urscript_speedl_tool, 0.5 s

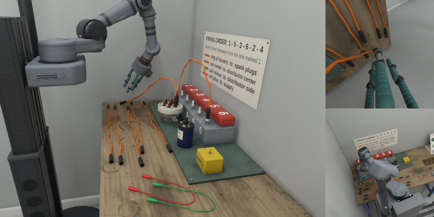R -194 389 1300, -49 84 23, -76 -28 -59, 43. Base. Camera 515, 1 37 93, 100 -3 0

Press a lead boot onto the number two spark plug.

speedl(in_tool([0.010, -0.025, 0.082, 0.03, -0.06, 0.08]), a=5)
rq_move(169)
set_base([0.000, 0.000, 0.000])
